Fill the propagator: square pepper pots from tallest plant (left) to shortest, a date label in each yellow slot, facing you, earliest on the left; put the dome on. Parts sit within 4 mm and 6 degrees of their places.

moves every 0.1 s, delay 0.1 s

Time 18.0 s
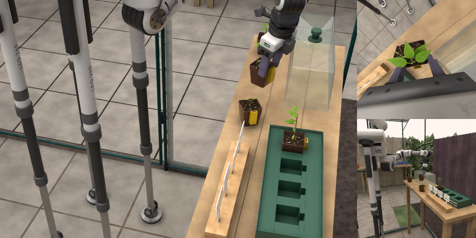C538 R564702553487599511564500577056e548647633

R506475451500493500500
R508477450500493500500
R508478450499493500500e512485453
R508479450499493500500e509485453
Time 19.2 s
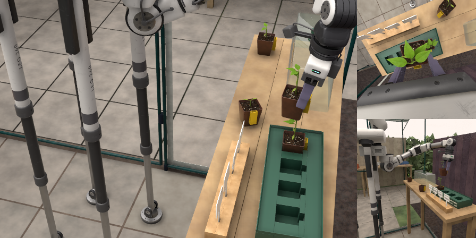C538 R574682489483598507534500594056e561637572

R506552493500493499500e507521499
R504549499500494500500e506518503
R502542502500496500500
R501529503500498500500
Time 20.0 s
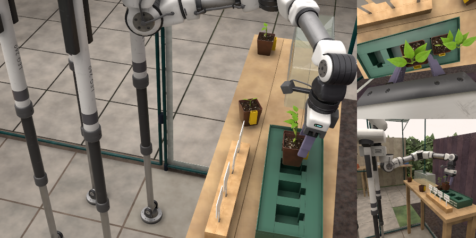C538 R577712485483598504521500598056e565650570

R500502501
hold
R500500500
hold
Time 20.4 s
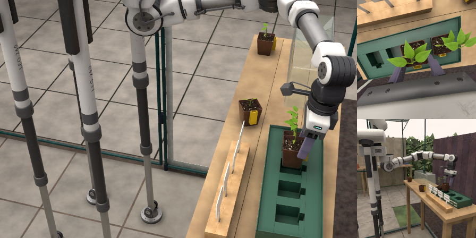C538 R577713485483598504522500598056e565650570

hold
R500503500500499500500
R500507500
R500510500
R500511500
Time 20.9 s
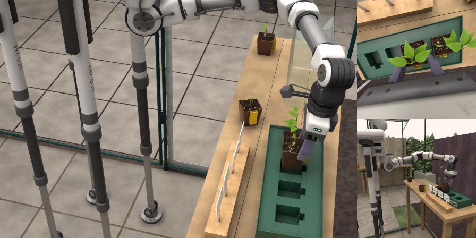C538 R577715485483598504521500598056e565651570

R501513500
R501515500
R500513500
R499508500
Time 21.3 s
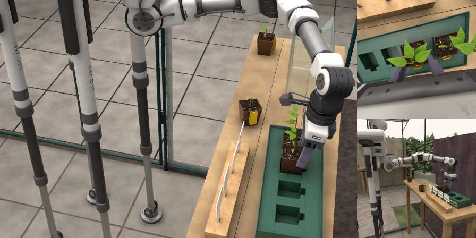C538 R577721485483598504521499598056e566654570

R500503500
hold
hold
hold
R500504500
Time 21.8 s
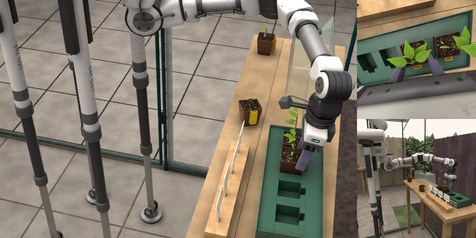C538 R577723485483598504521500598056e566655570

R500508500
R500508500
R500506500500500500510
hold
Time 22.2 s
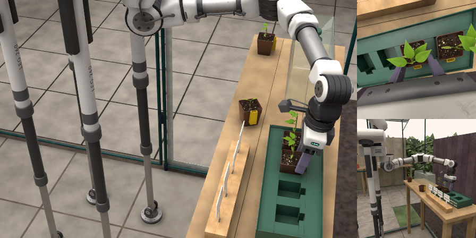C538 R577726485483598504521500598056e566656570

hold
hold
hold
hold
R502488500
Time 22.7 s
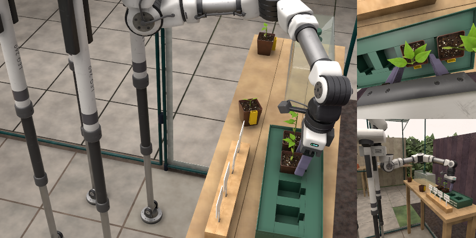C538 R577726485483598504521500598066e566657570

R506475502500499500500
R512466511500497500500
R517465522500495500500
R518466533500492499500
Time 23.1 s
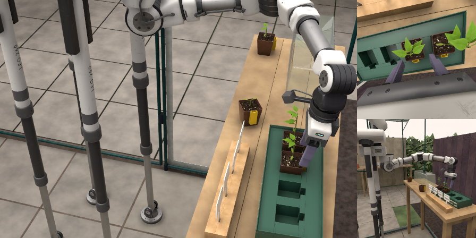C538 R579717487483598504519500598066e565653572

R515468540500490499500
R510474546500488499500
R505480551500487498500e490479549
R499488554501486498500e489489554
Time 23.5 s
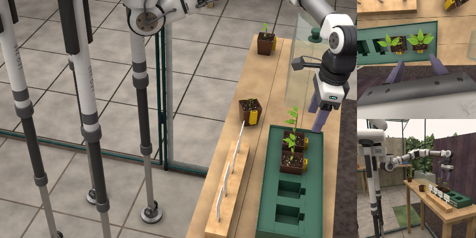C538 R586704503484599501504500600066e564645588

R494494555501485499500e489501555
R491498554501485499500e484500555
R490499554501485499500e478495553
R489500555501486499500e475496551
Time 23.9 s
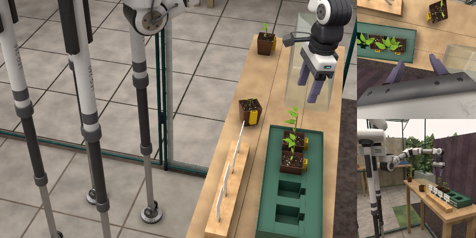C538 R584700527487599498483499598066e558642611

R489500555501486499523e476510551
R489500555501485499500e472511550
R489500555501485499500e466503546
R489500555501485499500e462500543
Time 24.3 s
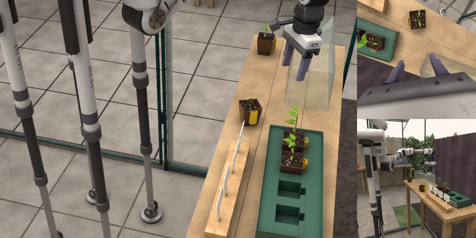C538 R578700550490599497461499592066e546644634

R489500555501485499500e459499539
R489500555501485499500
R489500555502486498500
R490501555502486499500
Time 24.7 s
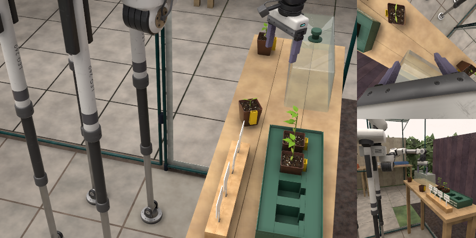C538 R573700574493600496442499581089e528643652

R492502555501485499500
R494505555501484499500
R497509556501484499500
R500512555502484499500
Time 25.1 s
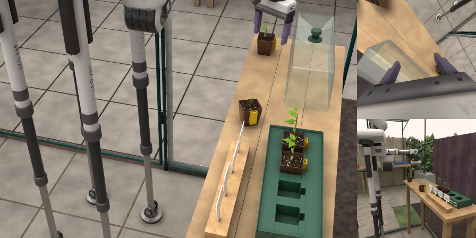C538 R569701598496600496425500566089e507645663

R504515554502483498500
R507518552502483499500
R509520551502484499500
R511521544502485499500
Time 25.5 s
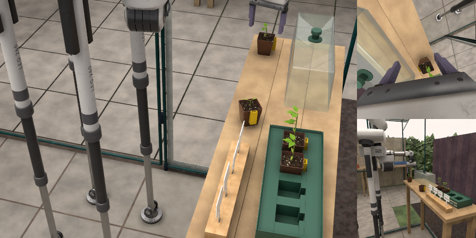C538 R571707621499600497411500545089e494649668

R511520536502487499500
R509515525501491499500
R506509516501495500500
R504505509501497500500
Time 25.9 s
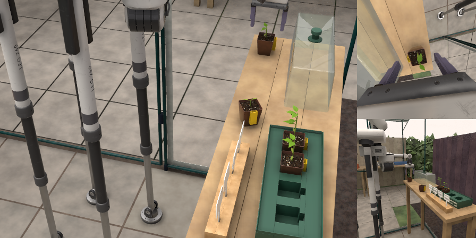C538 R575716637500600499404500528089e491653669

R503503505
R501502503500499499500
R500501502
hold
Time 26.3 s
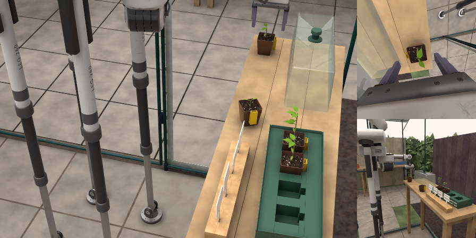C538 R576717640500600500403500525089e491654670

hold
R501511499
R501522498500501501500
R500527498
